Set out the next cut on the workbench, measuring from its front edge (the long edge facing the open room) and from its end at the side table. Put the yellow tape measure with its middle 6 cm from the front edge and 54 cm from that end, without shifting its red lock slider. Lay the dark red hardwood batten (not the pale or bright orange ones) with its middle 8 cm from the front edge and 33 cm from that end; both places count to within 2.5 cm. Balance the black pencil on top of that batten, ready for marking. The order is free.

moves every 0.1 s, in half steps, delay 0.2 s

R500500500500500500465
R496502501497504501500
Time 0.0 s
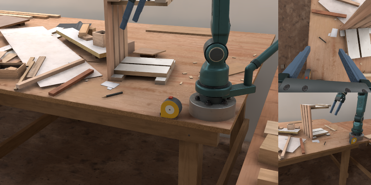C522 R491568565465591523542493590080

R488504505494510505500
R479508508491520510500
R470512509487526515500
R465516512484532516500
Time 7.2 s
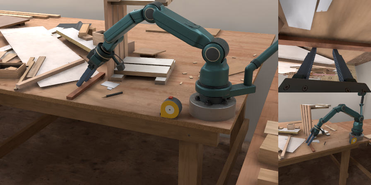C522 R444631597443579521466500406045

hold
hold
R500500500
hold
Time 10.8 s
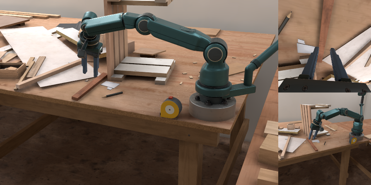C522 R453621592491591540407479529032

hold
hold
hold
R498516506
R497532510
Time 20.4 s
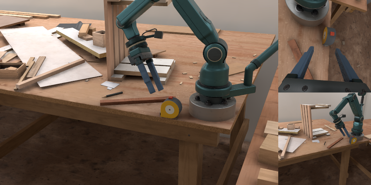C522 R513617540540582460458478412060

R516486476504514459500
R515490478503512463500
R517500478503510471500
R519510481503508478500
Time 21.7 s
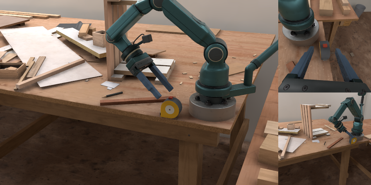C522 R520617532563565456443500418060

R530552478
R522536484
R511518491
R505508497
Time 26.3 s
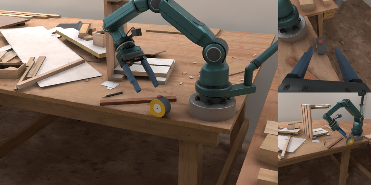C522 R506614537546567442422500437060

R518516491
hold
hold
hold
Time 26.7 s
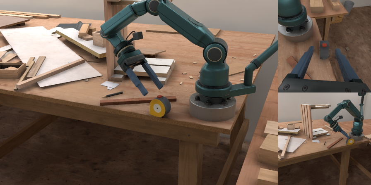C522 R511616536556564447431500427060

hold
R512522489
R524544478
R532560470
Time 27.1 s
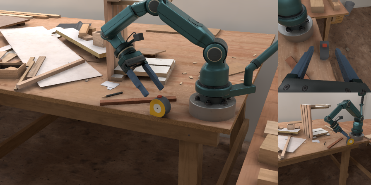C522 R511616536556564447431500427060

R533562468
R527550475
R519536481
hold
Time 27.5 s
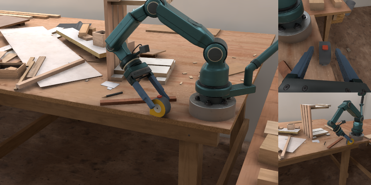C522 R516626531556564447432500427060

R506508495
hold
R500500500
hold
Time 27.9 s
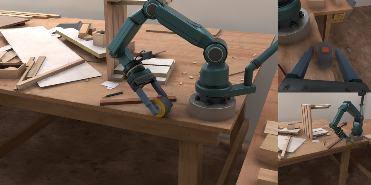C522 R518629529556564447431500427060

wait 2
R500500500500500500460
R500500500500500500460
R500500500500500500460
R500500500500498500490
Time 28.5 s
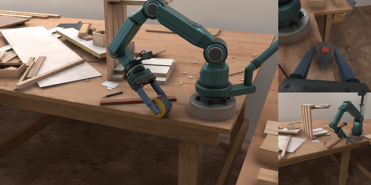C522 R518629529556564447431500427038

R500500500500498500490
R500500500500500500490
hold
hold
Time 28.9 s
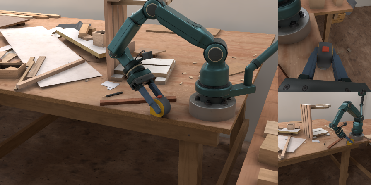C522 R518629529556564448432500427032

hold
hold
R500486500
R497470501502502501500
R487454507502512501500
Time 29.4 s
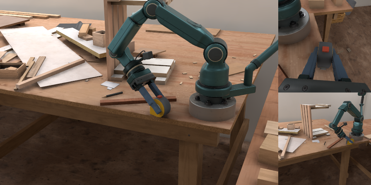C522 R518629529556564447432500427032

R476448516504524501500
R467458525505534504500
R461474532509542505500
R458486535511544506500
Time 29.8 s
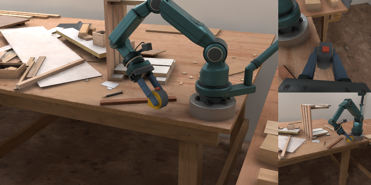C522 R515621531549566443424500435032

R456494539512546508500
R454496538514546509500
R453496537515546507500
R452496533515546505500
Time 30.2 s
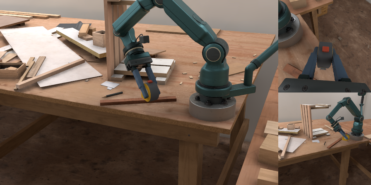C522 R508620537532571437411500455032

R449496530515546505500
R445496529513546504500
R443498528511548504500
R440498529508548502500
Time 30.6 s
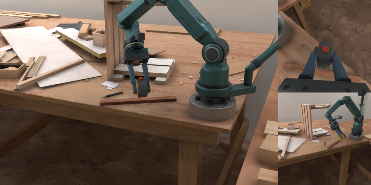C522 R500619542512577438402500481032

R440498531504548501500
R437498533502548501500
R437498533502548501500
R437500535501548503500
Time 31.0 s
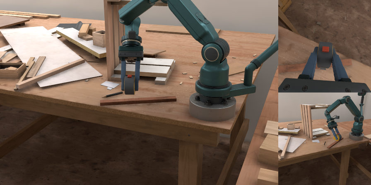C522 R489619547494580440400499509032

R435498534499548502500
R435498532499550502500
R435498532497550503500
R436498530496548505500
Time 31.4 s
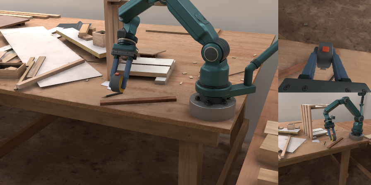C522 R478619553477580445407499537032

R433500531494548506500
R433500531491546508500
R435502532491546510500
R435502532490546512500
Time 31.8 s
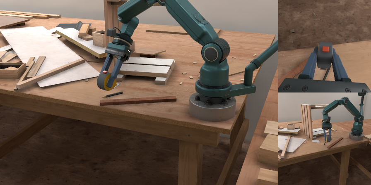C522 R467619558460578452422498562032

R437504535490546512500
R437504539489546513500
R439506541489546513500
R444508543492544512500
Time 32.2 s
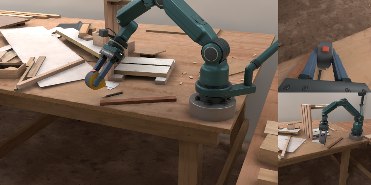C522 R456619563443572460441498581032

R451514541493540510500
R464524535495532509500
R475534526496524505500
R488528517499514502500
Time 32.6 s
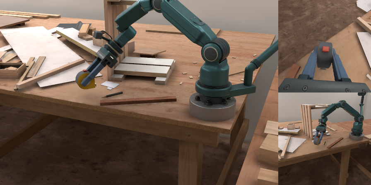C522 R446621570430566473464500593032

hold
R499504502
hold
hold
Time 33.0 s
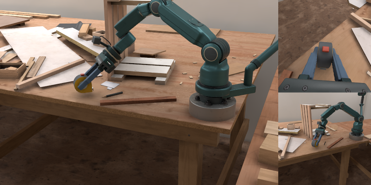C522 R444625573427564478472500596032

hold
R500508500
R500516500
R500520500
R500518500
R500512500
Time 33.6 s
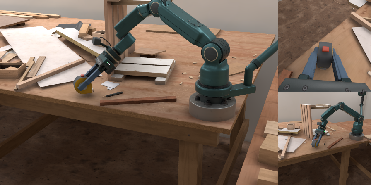C522 R444627573427564478472500596032

hold
R500504500
hold
hold
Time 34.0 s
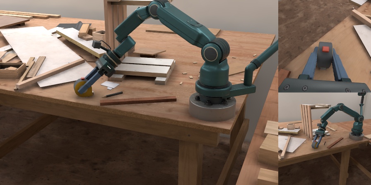C522 R444629573427564478471500596032

R500502500500500500526
hold
hold
hold
hold
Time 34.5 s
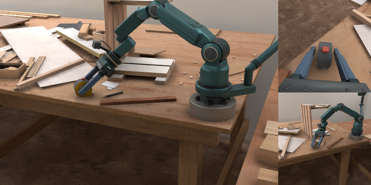C522 R444630573427564478472500596058

hold
R511480504
R523460507
R535432509
R541412504501500503500
R540394494503500503500
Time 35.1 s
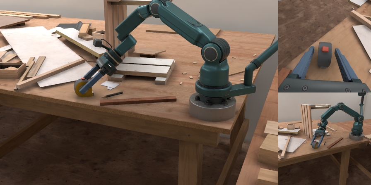C522 R445627574427564478472500596058

R536384484505500504500
R534382473508500502500
R536394467510500501500
R547452477509496490500
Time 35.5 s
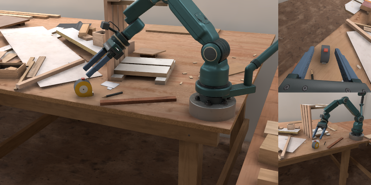C522 R452610573425564480472498596058

R559520491507492479500
R570572503506488466500
R575596509506488462500
R575598515506488460500
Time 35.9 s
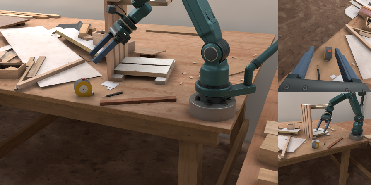C522 R460599569429568482470494595058

R569592520505488464500
R550578520505492472500
R529564515504494482500
R512542508
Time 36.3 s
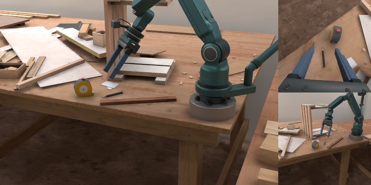C522 R472616572447582480462498593058

R505520504501498496500
hold
hold
hold
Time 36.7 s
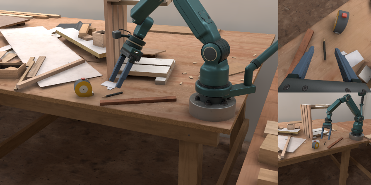C522 R476624574454586480460500592058

R492514498500500500478
R487530496
R483542493
R483544493500502500500
R487536494
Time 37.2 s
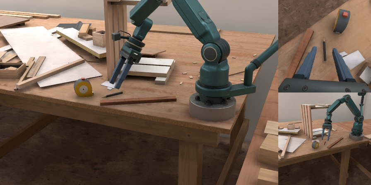C522 R475626573454586480460500592035

R490526497
R494514498
hold
hold
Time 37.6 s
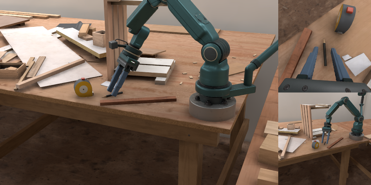C522 R473633572454587480460500592036

hold
R500500500500500500464
hold
hold
hold
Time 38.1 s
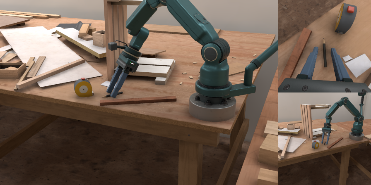C522 R472633572454586480460500592032

hold
hold
R500484500
R501468498
